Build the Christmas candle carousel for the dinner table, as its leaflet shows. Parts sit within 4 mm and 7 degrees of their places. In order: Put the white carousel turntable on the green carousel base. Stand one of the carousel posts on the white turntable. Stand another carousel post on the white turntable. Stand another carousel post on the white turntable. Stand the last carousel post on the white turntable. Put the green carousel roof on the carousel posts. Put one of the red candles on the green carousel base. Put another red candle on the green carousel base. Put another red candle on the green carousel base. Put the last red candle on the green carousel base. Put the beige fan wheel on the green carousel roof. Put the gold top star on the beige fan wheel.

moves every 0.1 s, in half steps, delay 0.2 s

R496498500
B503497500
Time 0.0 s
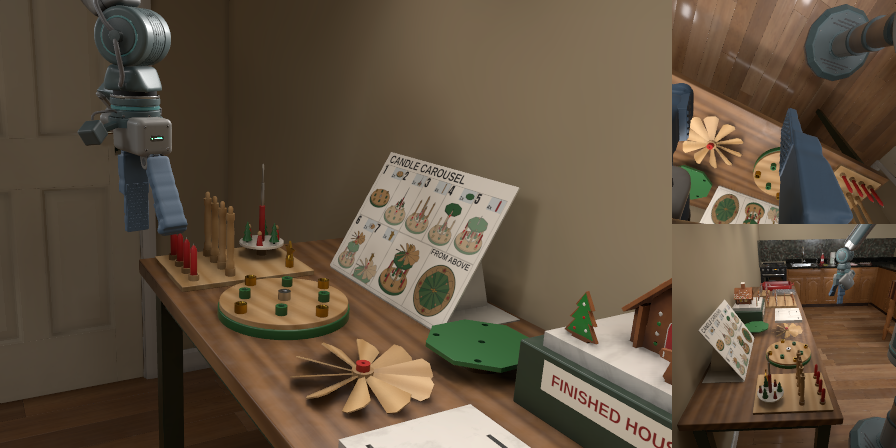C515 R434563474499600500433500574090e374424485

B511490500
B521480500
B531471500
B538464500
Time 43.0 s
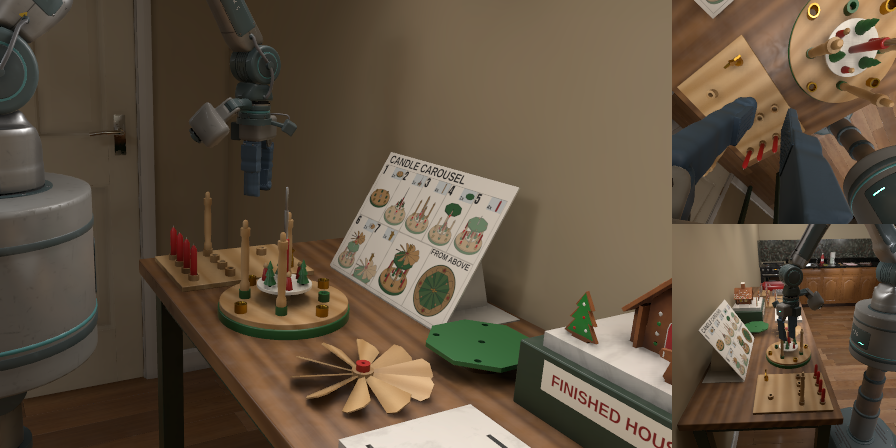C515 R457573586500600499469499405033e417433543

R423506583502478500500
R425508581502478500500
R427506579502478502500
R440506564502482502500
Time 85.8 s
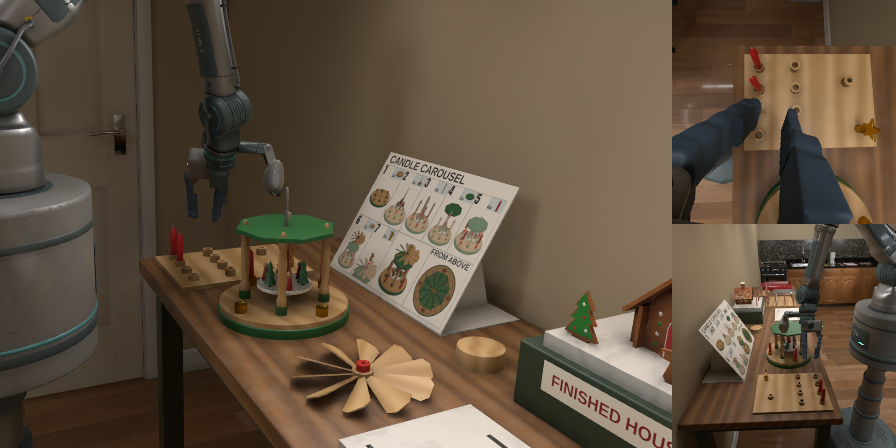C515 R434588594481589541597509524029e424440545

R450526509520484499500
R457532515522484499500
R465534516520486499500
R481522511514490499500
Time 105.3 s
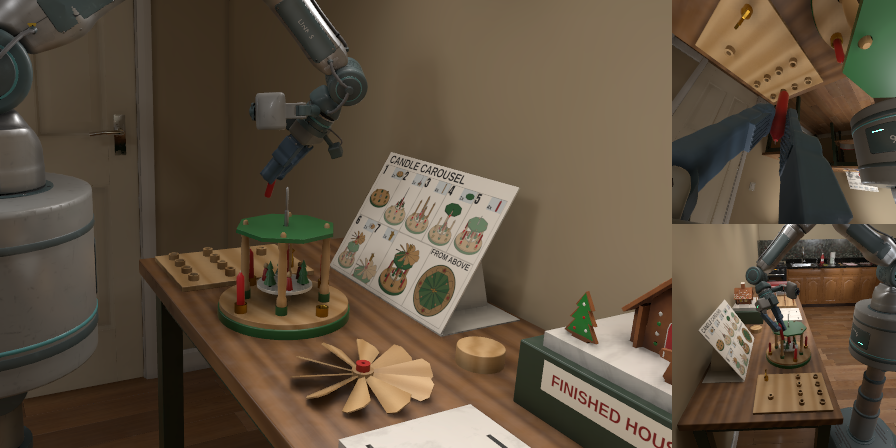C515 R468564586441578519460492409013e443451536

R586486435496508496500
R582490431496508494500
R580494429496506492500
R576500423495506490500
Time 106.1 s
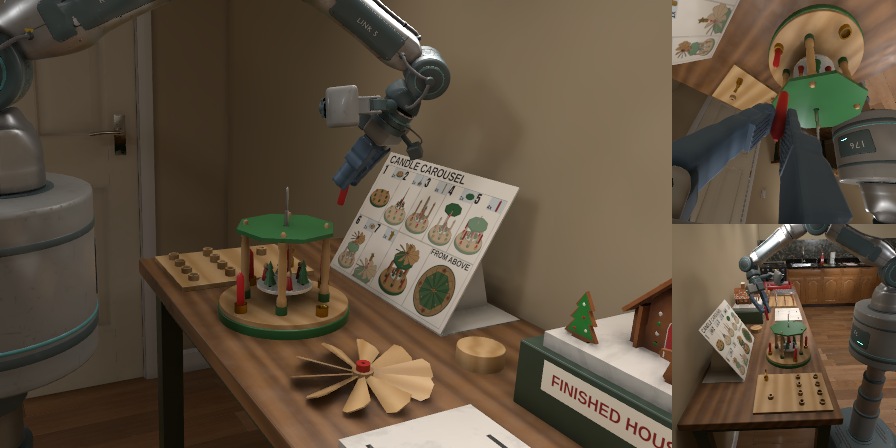C515 R505560556447582522450491414013e457462518

R505548420495504486500
R476560433495502486500
R455568449495502486500
R436574472495502486500
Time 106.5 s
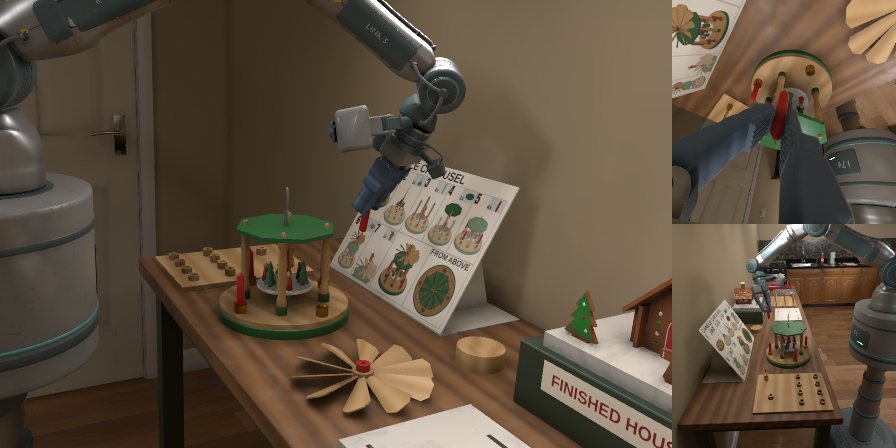C515 R512569537456587522445494416013e460462509

R433576488497502488500
R446570499497502490500
R466556504498502492500
R484530505
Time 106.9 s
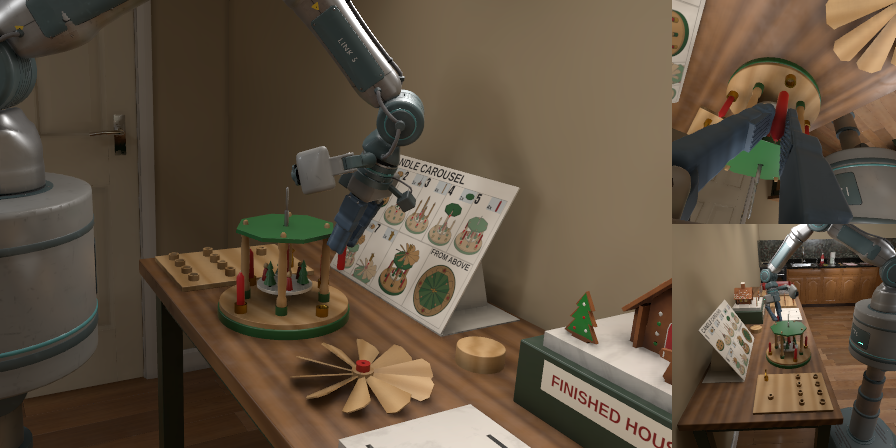C515 R500585530465591521444497417013e457457507

hold
hold
hold
hold
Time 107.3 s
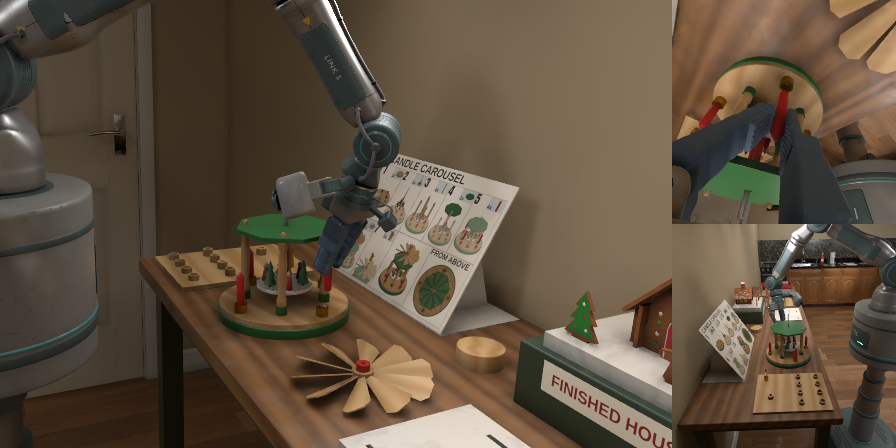C515 R496593531468593520443498418013e458458508

hold
R494498502
hold
hold
hold
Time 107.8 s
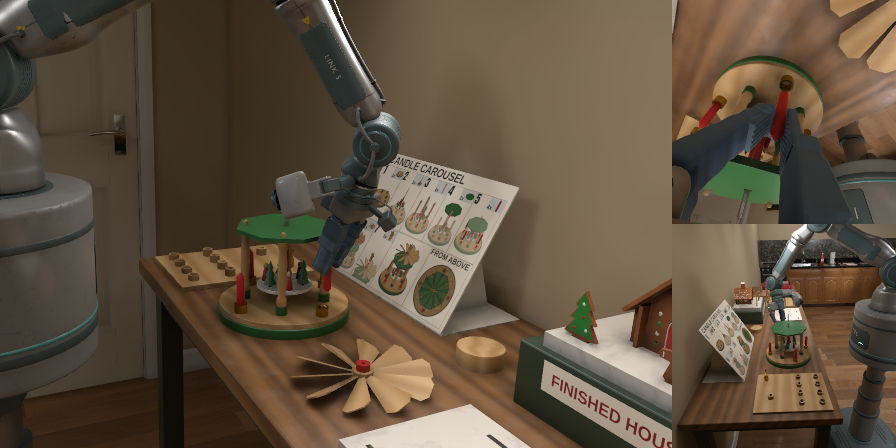C515 R496593531468593520443498418013e458458508

R492514500502500500500
R488532503504500500500
R488536503504500500500
R494528502
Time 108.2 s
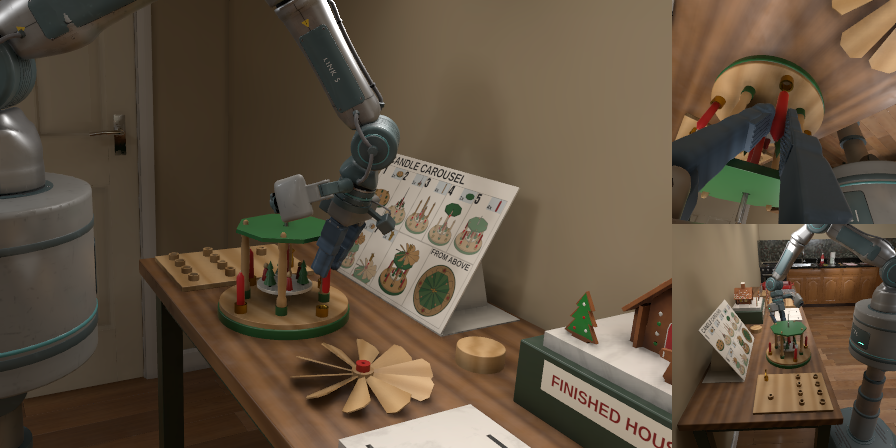C515 R495595531468592521443499418013e458459508

R496522500
R496518500
R496520500
R498520500
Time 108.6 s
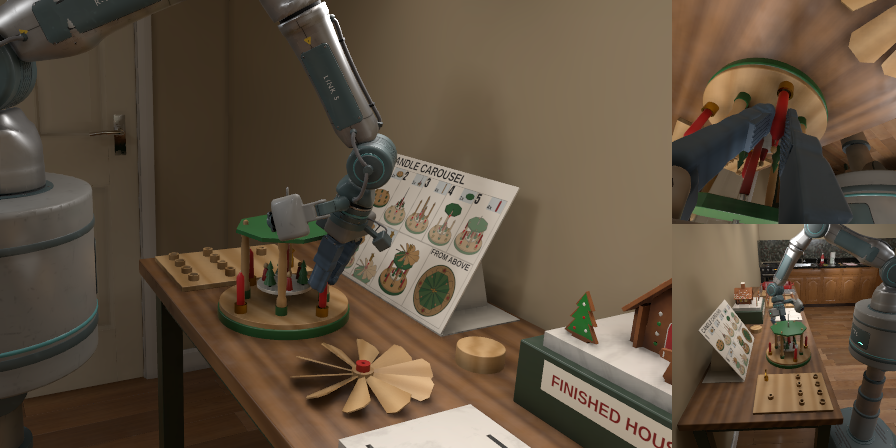C515 R494602531468592522443500418013e461463508

R498514502
hold
hold
hold
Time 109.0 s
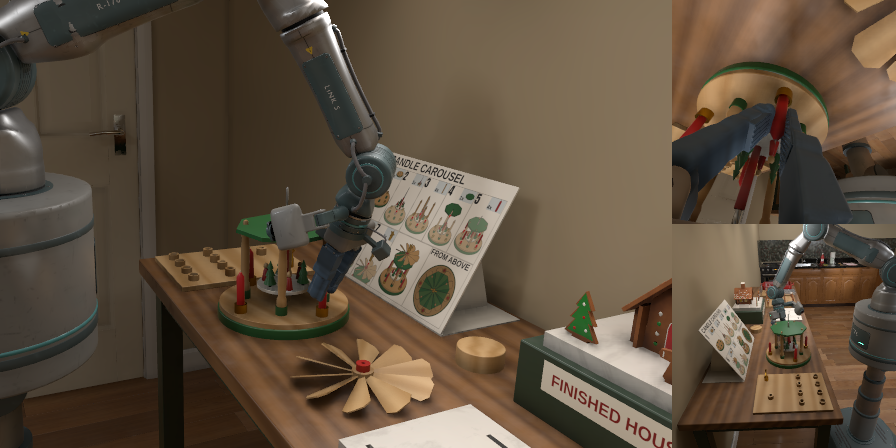C515 R494605531468592522443500418013e462466508

R496500500500500500516
hold
hold
R498496500
R500486496
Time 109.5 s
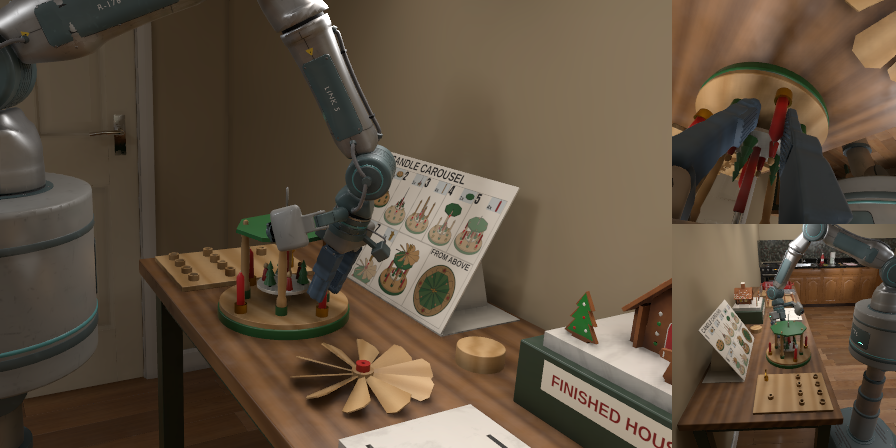C515 R494606531468592522443500418029e462467508

R503470490
R507454484
R513444483
R517452477498502498500
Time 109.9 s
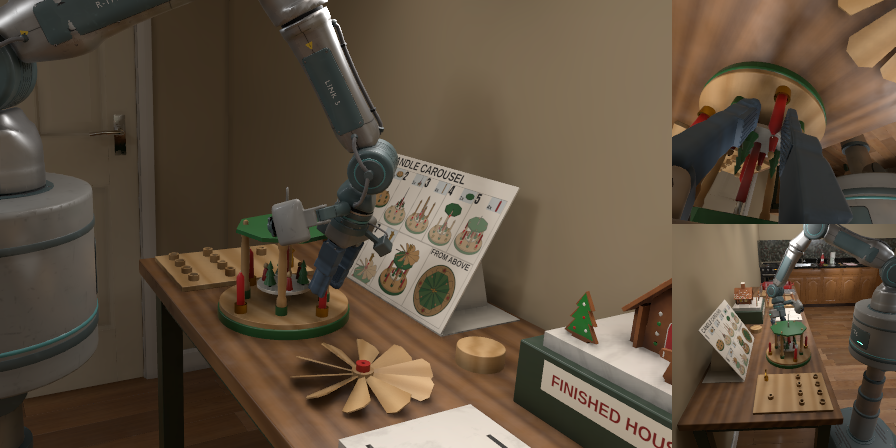C515 R495602530468592522443500418029e462465508

R518472467492504496500
R521490445484508495500
R531502416475512491500
R534510396471516490500
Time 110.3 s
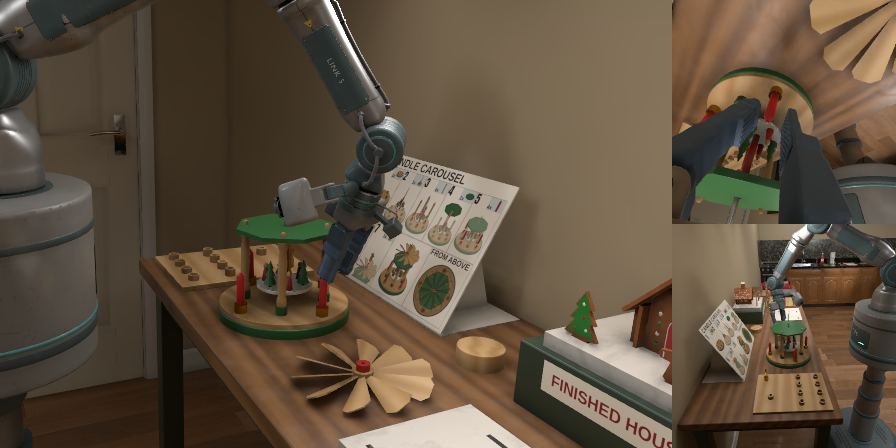C515 R499594524470593519441498419029e459459504

R529520390469518490500
R526526390467520490500
R526532392467522492500
R522530404472520494500
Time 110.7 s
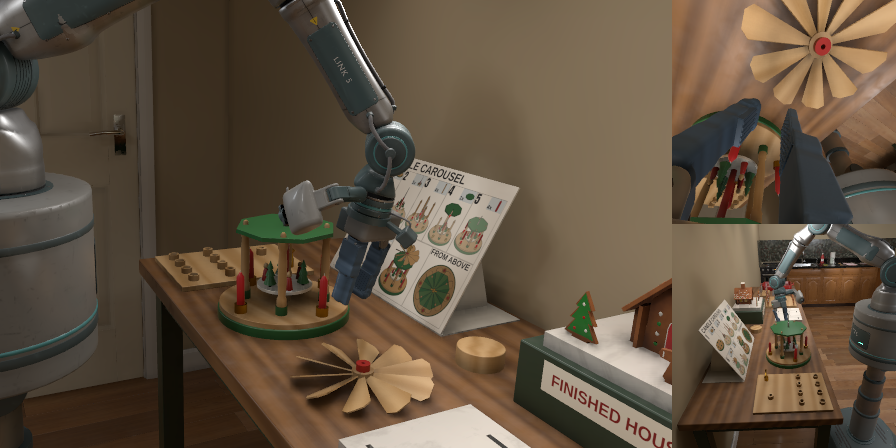C515 R506598502477597503431486429029e460460498

R518526427478516495500
R509518455484510497500
R501508480
hold
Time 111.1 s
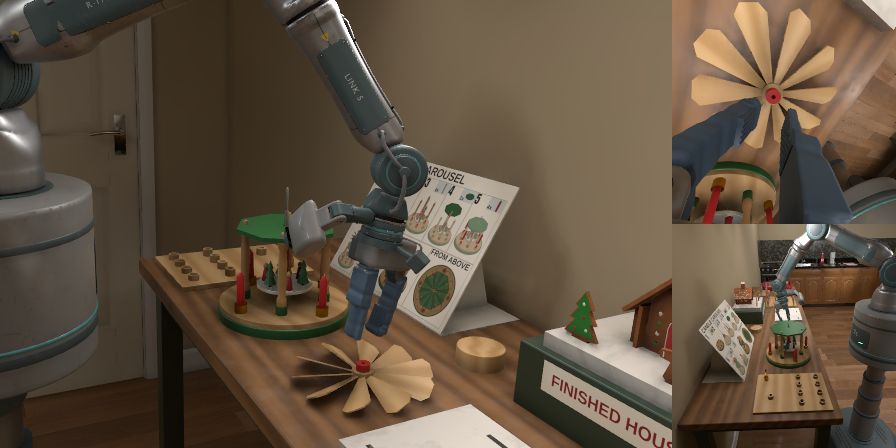C515 R511604484480597488422477442029e463466493

hold
hold
R498528500
R498556500
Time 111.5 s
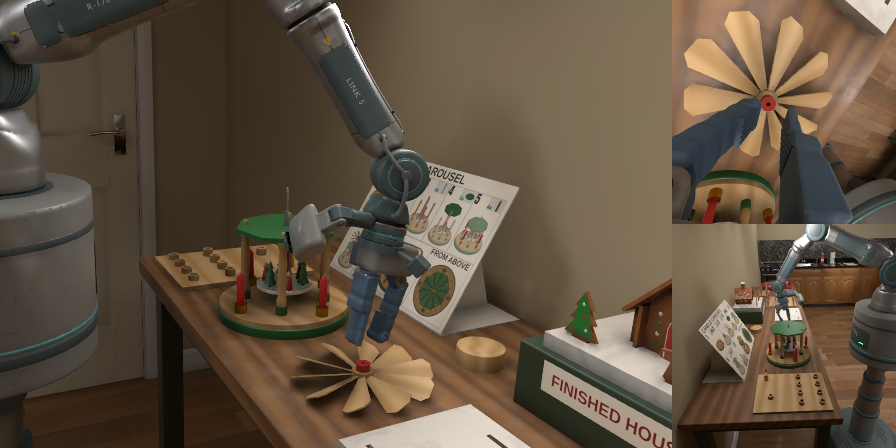C515 R511605482480597486421476443029e464467492

R498558500500500502500
R500536502
R498516502
hold
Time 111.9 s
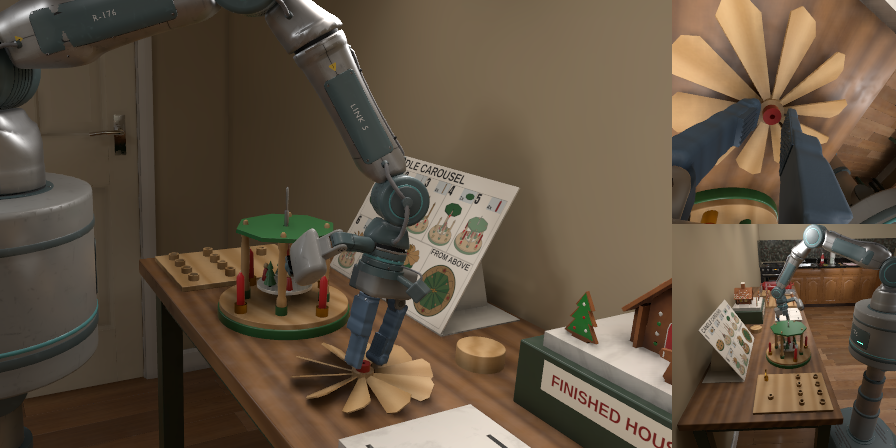C515 R512615482479597486422475443029e467475492

hold
R498498500500500500487
hold
hold
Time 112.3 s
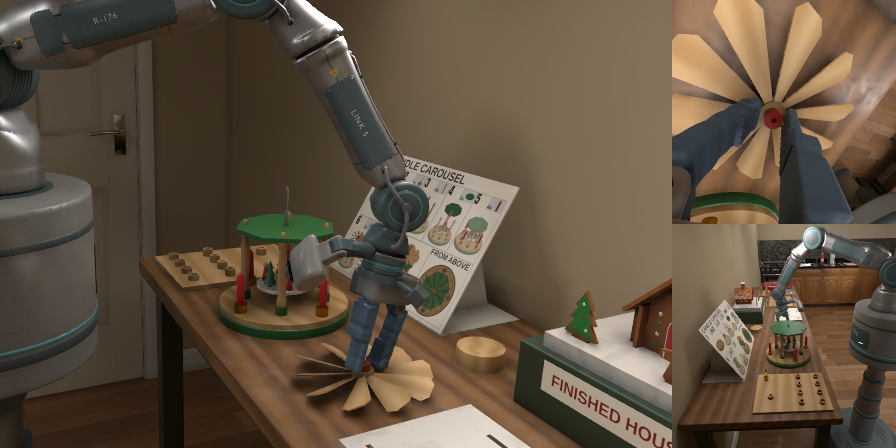C515 R512616482480597486421475443029e467477492

hold
hold
R496498500500500500494
hold
hold
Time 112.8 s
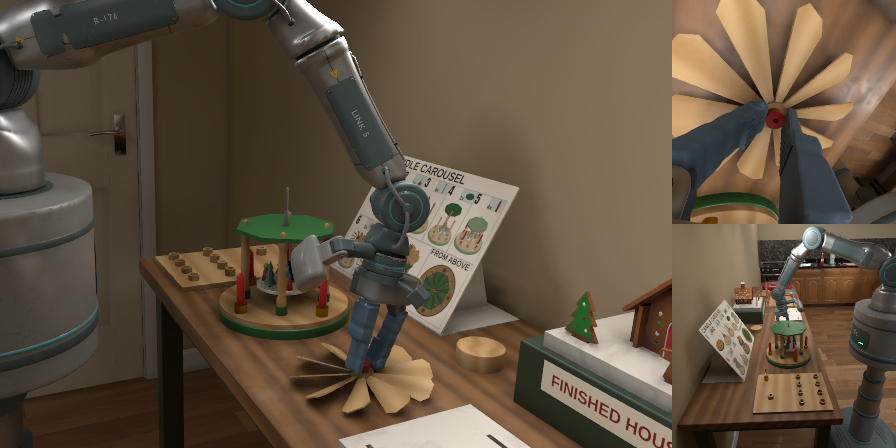C515 R512616482479597486421475443021e468477492

R494462504502500500500
R490426509504500502500
R481402521506500504500
R472398532506500506500
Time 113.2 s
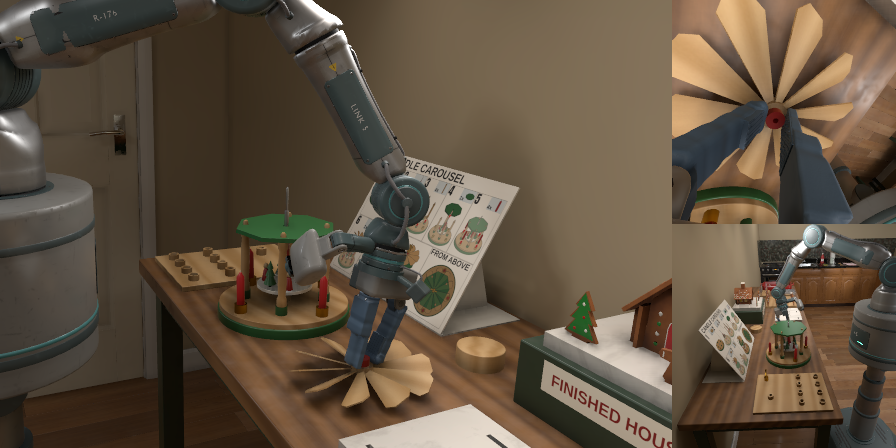C515 R511612483480597487421476443021e467475492

R470396542506498506500
R467398546508498506500
R465402550506498506500
R463404552506496504500
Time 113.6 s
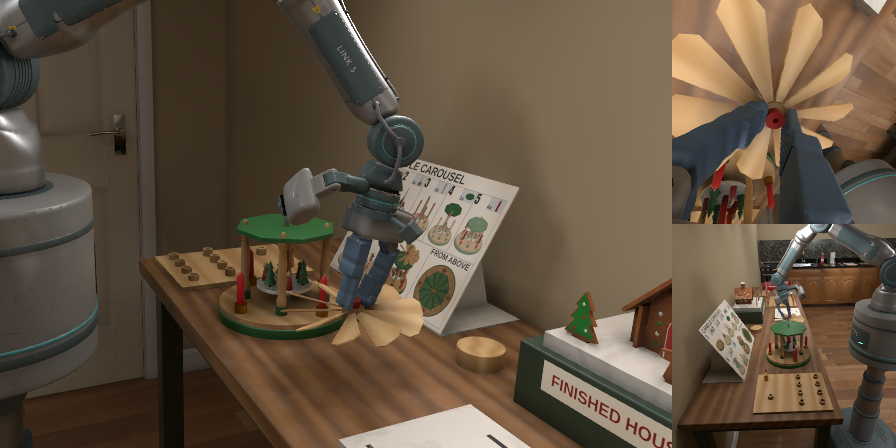C515 R506591490477597491423476441021e459458494

R463408558504496504500
R462410564502496502500
R460416571502494502500
R456424575500494500500
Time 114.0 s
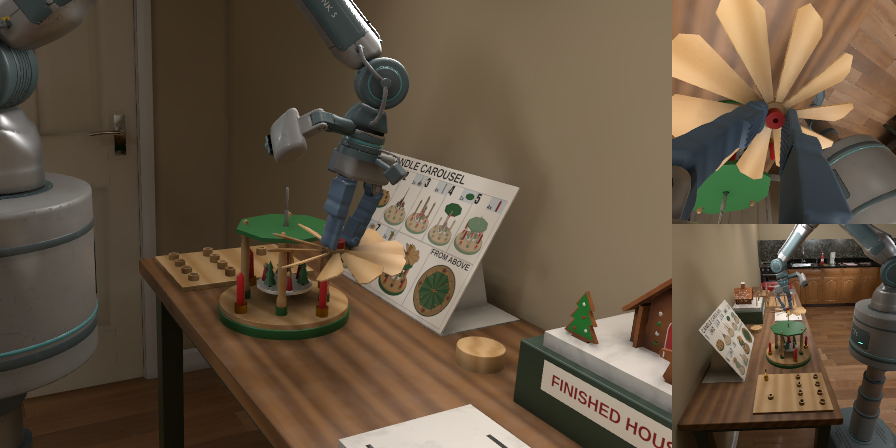C515 R499571502475597494425477439021e448443499

R455436579498494500500
R453444585498492498500
R451456591496492496500
R450468595496492496500
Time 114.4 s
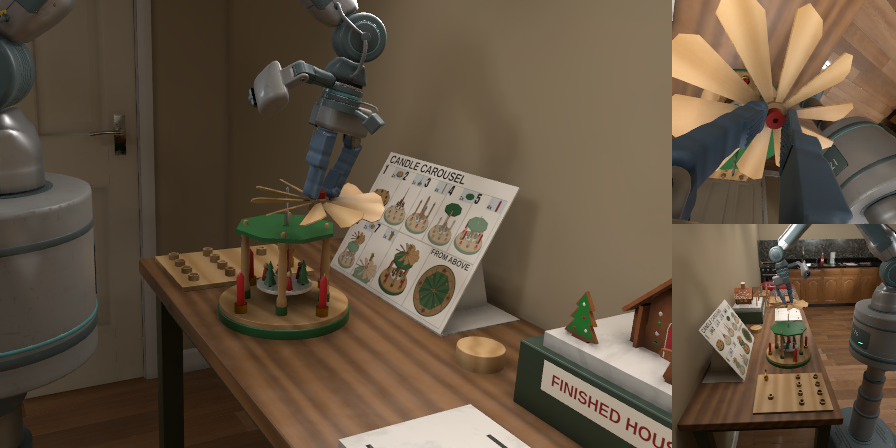C515 R491556518476597492428476435021e436433507

R449482593494490496500
R453494589494490496500
R462506568496494496500
R473510546498496498500
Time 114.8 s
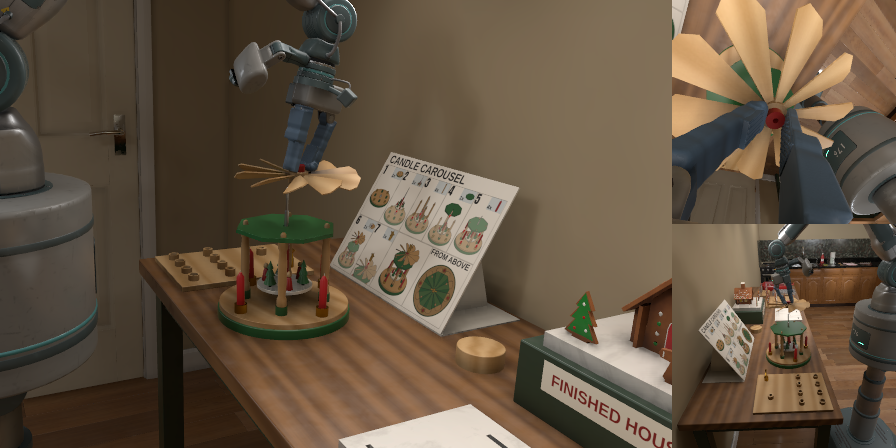C515 R481551538480597485432476431021e426428516

R485506521
R494502504500500500500
hold
hold
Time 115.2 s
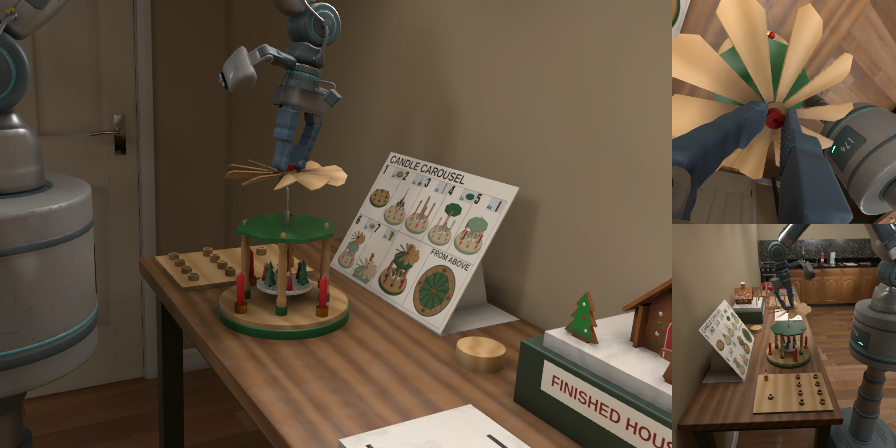C515 R476552547482597483433475430021e424428523

hold
R498496500
R498502500500492498500
R500512500500480498500
R498520500500480498500
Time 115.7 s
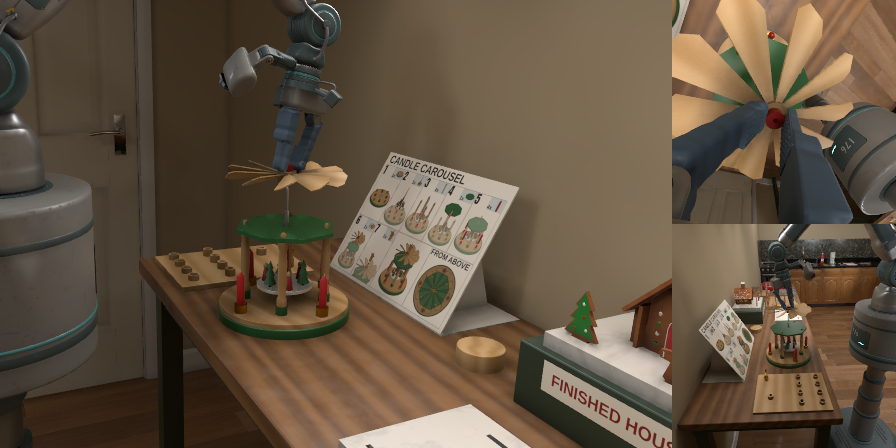C515 R476553547482597483433475430021e424428523

R498524500500490498500
R498528500
R498534500
R496538500
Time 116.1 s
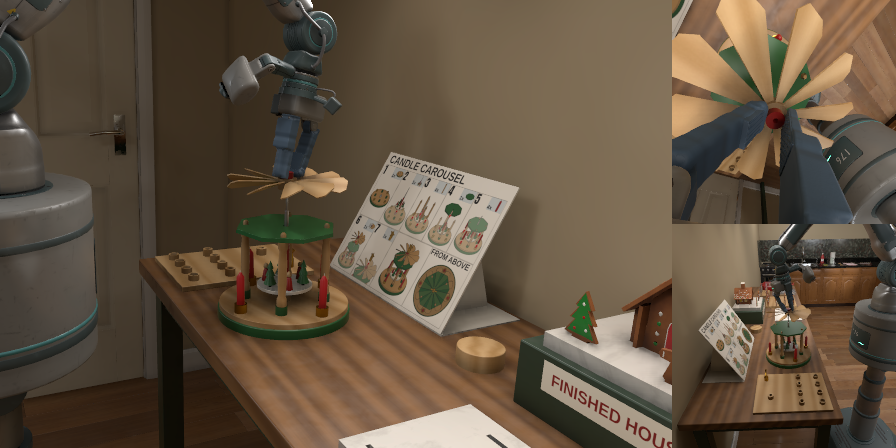C515 R477557547485597481441476423021e425429524

R498538500
R496528498
hold
R496500498
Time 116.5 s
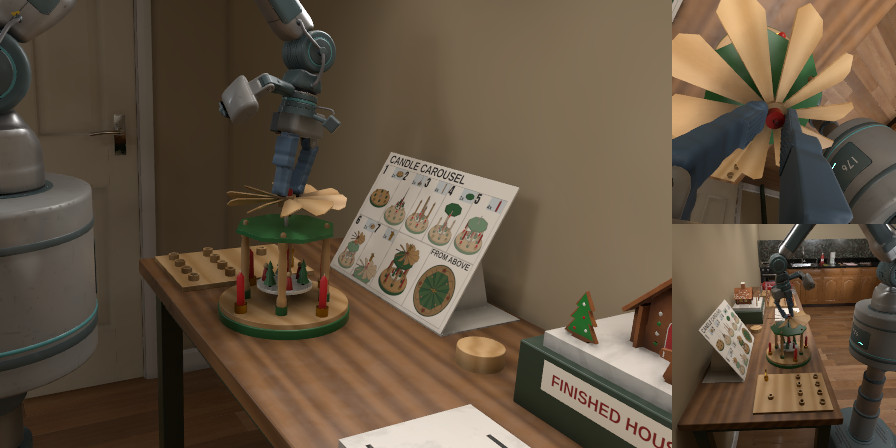C515 R477565547485597481441475423021e429433527

hold
hold
R498500500500500500510
R496500500500500500506
hold
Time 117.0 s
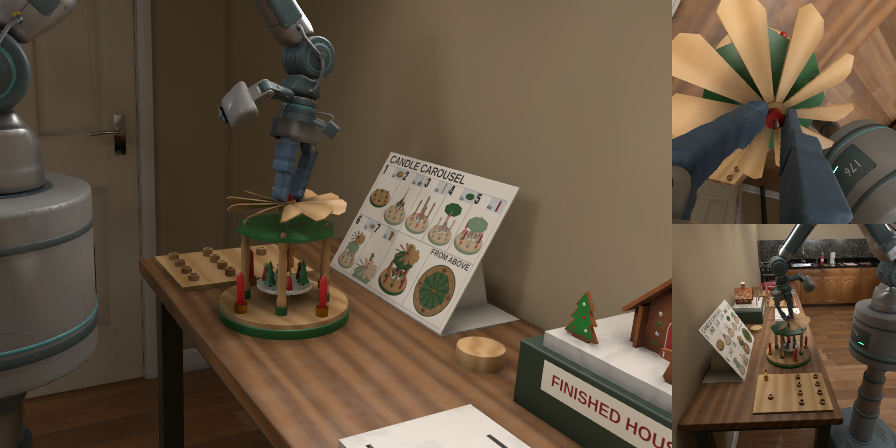C515 R477566547485597481441476423021e429433527

R496504498
R498490496
R496468494
R494452498500500502495
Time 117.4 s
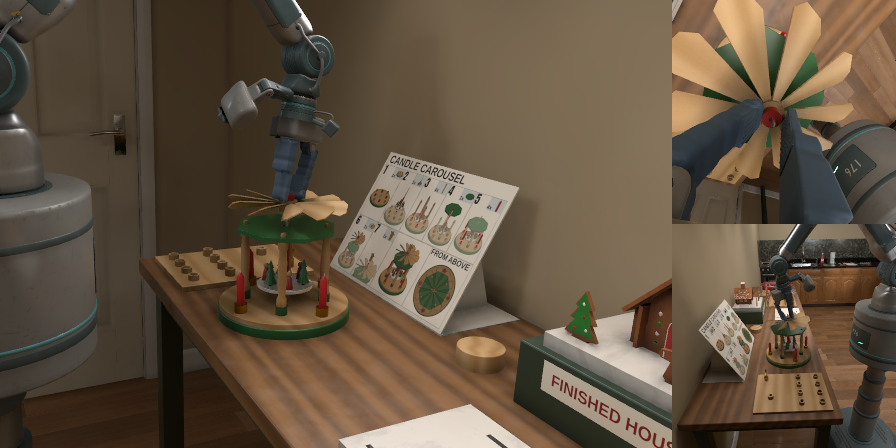C515 R477566547486597481441476423026e429433527

R494452502
R493466520502502500500
R491478547506506500500
R488486573510512501500
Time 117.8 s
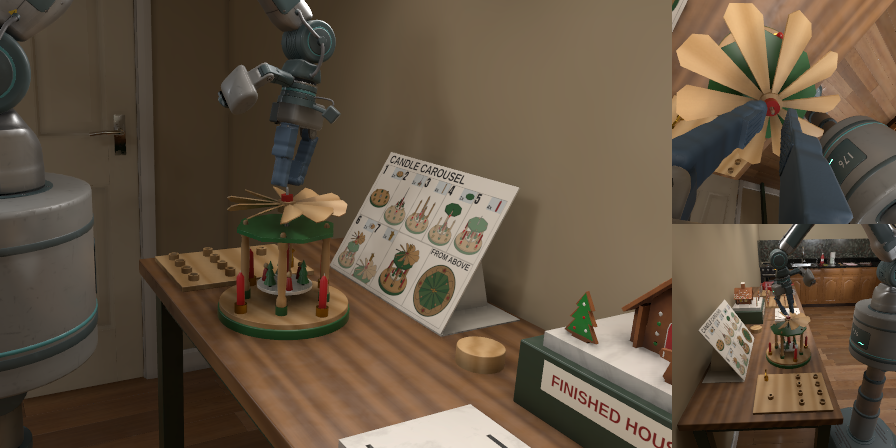C515 R476559547485597481441476423022e426430525

R486494593514514501500
R488504603516516501500
R488516605518518501500
R492530603518518503500
